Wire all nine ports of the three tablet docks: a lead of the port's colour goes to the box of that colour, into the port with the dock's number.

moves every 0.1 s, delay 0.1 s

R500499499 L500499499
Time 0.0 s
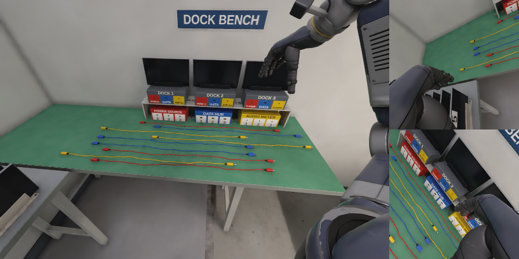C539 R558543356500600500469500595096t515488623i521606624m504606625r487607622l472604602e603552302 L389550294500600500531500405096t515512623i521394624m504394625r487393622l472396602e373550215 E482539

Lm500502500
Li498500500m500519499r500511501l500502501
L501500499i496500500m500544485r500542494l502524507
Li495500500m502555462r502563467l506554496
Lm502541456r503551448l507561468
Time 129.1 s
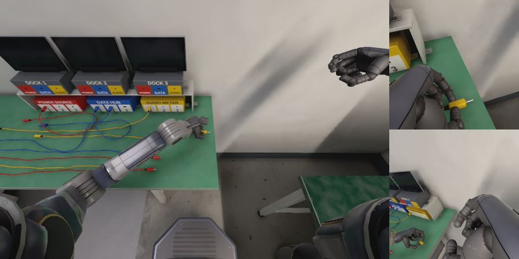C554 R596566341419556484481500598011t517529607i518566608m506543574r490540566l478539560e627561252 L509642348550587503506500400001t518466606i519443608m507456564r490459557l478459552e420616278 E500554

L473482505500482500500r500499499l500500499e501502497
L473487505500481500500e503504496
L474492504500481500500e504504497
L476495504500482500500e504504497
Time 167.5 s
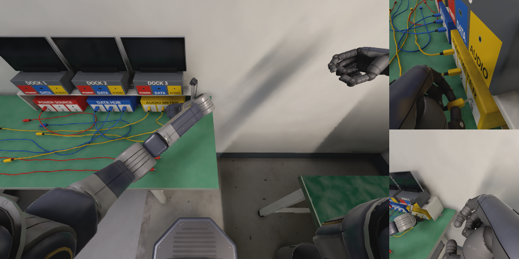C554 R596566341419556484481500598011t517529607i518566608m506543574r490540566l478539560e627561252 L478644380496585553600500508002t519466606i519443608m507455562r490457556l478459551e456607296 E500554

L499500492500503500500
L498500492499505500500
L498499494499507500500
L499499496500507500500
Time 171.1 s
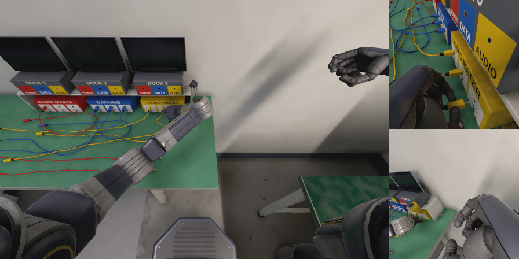C554 R596566341419556484481500598011t517529607i518566608m506543574r490540566l478539560e627561251 L478644378498582557600499505002t517466606i519443608m507455562r490457556l478459551e454610294 E500554

L499499504
L499499502
hold
hold
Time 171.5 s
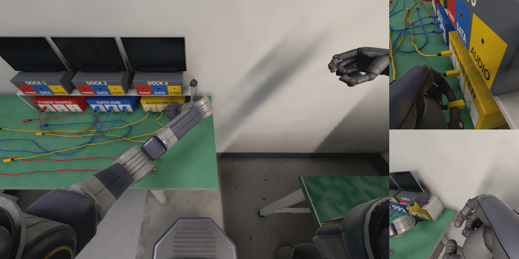C554 R596566341419556484481500598011t517529607i518566608m506543574r490540566l478539560e627561251 L478644380497582557600500505002t517466606i519443608m507455562r490457556l478459551e455609295 E500554

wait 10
Lt503481489i504518489m500500501
L499499502t503478486i504521486
L500499503t504477486i505521485
L500499505t504477485
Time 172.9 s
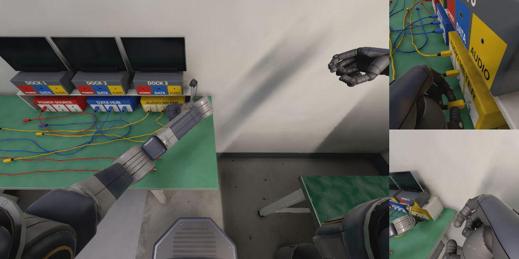C554 R596566341419556484481500598011t517529607i518566608m506543574r490540566l478539560e627561252 L478644380497582557600500505001t517465606i518443608m507455563r490457556l478459551e455609295 E500554

L500499506m500500499
L500499506
L501498506
L500498506
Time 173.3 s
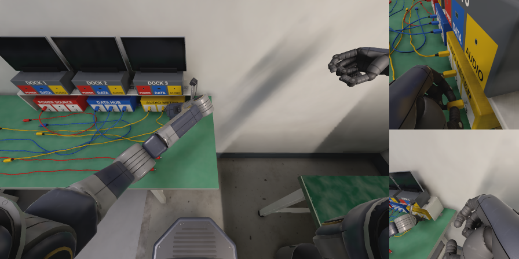C554 R596566341419556484481500598011t517529607i518566608m506543574r490540566l478539560e627561252 L478644382497582557600500506001t516465606i518442609m507455563r490457556l478459551e456608296 E500554

L500499507i506522483
hold
hold
hold
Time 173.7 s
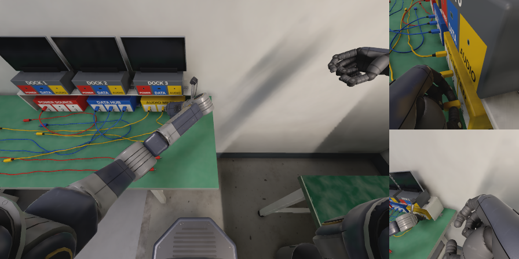C554 R596566341419556484481500598011t517529607i518566608m506543574r490540566l478539560e627561252 L478644384497582557600500506001t516465606i518442609m507455562r490457556l478459551e457607297 E500554

Li505522484
L499498501t504483490i504517488m500501503r500501502l500500501
L499499500t502494496i501506495m500502507r500501503l501501503
L499499500500500500500t502502500i500497499m499500508r500502508l501502507
L499499498t502503500i500496499m499499507r500501505l500501504
